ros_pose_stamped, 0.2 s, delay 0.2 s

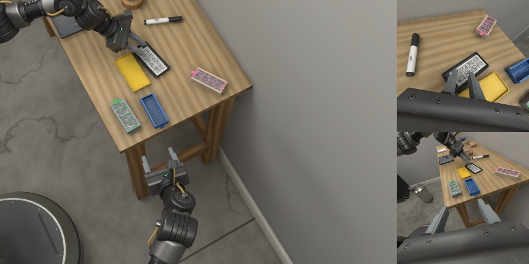R 625 -141 981, 17 85 -50, 98 -18 4, 68. L 768 246 901, 56 -42 -71, -61 -80 -1, 25. Camera 427 -527 2282, 24 28 -93, 86 -50 7
right_pose: {position: {x: 0.6254, y: -0.1405, z: 0.9808}, orientation: {x: -0.659, y: -0.563, z: -0.393, w: 0.308}}
right_gripper: {position: 0.0685}
left_pose: {position: {x: 0.7679, y: 0.2462, z: 0.9013}, orientation: {x: 0.875, y: -0.297, z: 0.362, w: 0.118}}
left_gripper: {position: 0.0254}

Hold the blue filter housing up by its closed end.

right_pose: {position: {x: 0.6609, y: -0.0733, z: 0.9576}, orientation: {x: -0.652, y: -0.608, z: -0.337, w: 0.303}}
left_pose: {position: {x: 0.7679, y: 0.2599, z: 0.9001}, orientation: {x: 0.815, y: -0.440, z: 0.333, w: 0.177}}
